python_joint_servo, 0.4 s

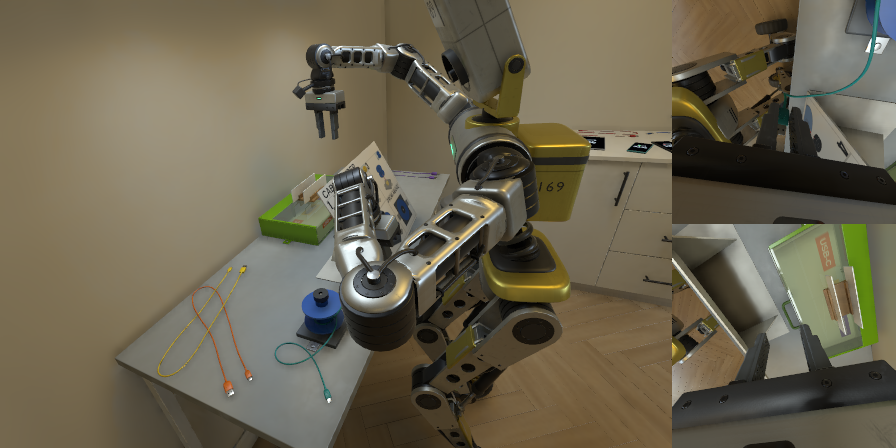R joints 131 38 -111 88 -59 97 -20, 450 -200 327, 0 0 -100, 91 -41 0, 40. L joints 74 56 -75 135 -78 91 148, 253 150 128, -26 -16 -95, 91 -37 -19, 15. Torso joints 383. Base. Camera 184 752 575, 24 -84 -49, -97 -22 -10
right.servo_j([2.285, 0.669, -1.945, 1.541, -1.029, 1.689, -0.351])
right.gripper.move(0.040)
left.servo_j([1.299, 0.979, -1.317, 2.357, -1.364, 1.588, 2.577])
left.gripper.move(0.015)
torso.move(0.383)
base.move(0.000, 0.000, 0.000)

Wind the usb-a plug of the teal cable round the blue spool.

right.servo_j([2.285, 0.669, -1.945, 1.540, -1.029, 1.689, -0.352])
left.servo_j([1.171, 0.964, -1.461, 2.248, -1.546, 1.468, 2.465])
left.gripper.move(0.000)
